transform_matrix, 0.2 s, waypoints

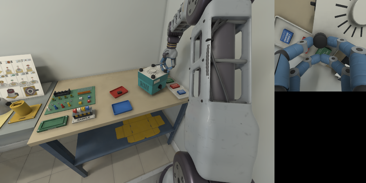R 888 -266 169, 0 0 -100, 86 51 0, 22, tips 19 -18 146, 18 19 146, -18 5 142, -18 -6 142. Base. Head -19 39. Camera 321 162 503, 74 -26 -63, -33 -94 0
matrix: -0.512 0.859 0.002 0.888 0.859 0.512 0.000 -0.266 -0.001 0.001 -1.000 0.169; gripper: 0.022; thumb: 0.019 -0.018 0.146; index: 0.018 0.019 0.146; middle: -0.018 0.005 0.142; ring: -0.018 -0.006 0.142
base: 0.000 0.000 0.000
head: -0.334 0.677

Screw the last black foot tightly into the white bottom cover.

matrix: -0.013 1.000 0.001 0.880 1.000 0.013 -0.001 -0.269 -0.001 0.001 -1.000 0.169; gripper: 0.007; thumb: 0.019 -0.005 0.141; index: 0.018 0.001 0.140; middle: -0.018 0.000 0.140; ring: -0.018 -0.001 0.140
